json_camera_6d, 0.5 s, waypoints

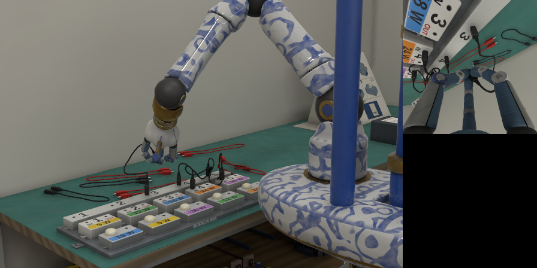R -115 62 1693, -17 63 76, -77 -57 30, 6, tips 0 -10 145, 11 3 144, -11 3 144. Base. Camera 599, -2 -97 -24
{"arm": {"position": [-0.115, 0.062, 1.693], "rotation": [-0.620, 0.535, -0.574, -0.767, -0.567, 0.300], "gripper": 0.006, "thumb": [0.000, -0.010, 0.145], "index": [0.011, 0.003, 0.144], "middle": [-0.011, 0.003, 0.144]}, "base": [0.000, 0.000, 0.000]}

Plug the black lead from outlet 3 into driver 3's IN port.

{"arm": {"position": [-0.102, 0.117, 1.626], "rotation": [-0.882, 0.138, -0.451, -0.382, -0.771, 0.510], "gripper": 0.009, "thumb": [0.000, 0.008, 0.135], "index": [-0.013, -0.007, 0.128], "middle": [0.013, -0.008, 0.128]}, "base": [0.000, 0.000, 0.000]}
